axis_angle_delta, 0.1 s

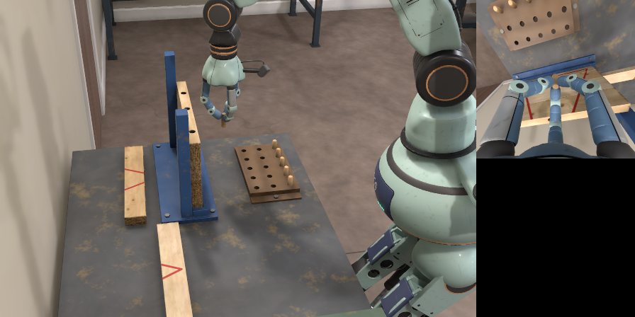R 429 -86 199, 0 0 -100, 58 82 0, 7, tips 0 -11 145, 10 6 145, -10 5 145. Base. Camera 422 1109 876, -2 -83 -56, -100 2 1

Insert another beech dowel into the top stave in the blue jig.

position: 2.9 3.9 3.6; rotation: 0.99 -0.03 0.14 0.4; gripper: 0.0; thumb: 0.0 0.9 -0.4; index: -1.2 -0.7 -0.7; middle: 1.2 -0.7 -0.7
base: 0.0 0.0 0.0
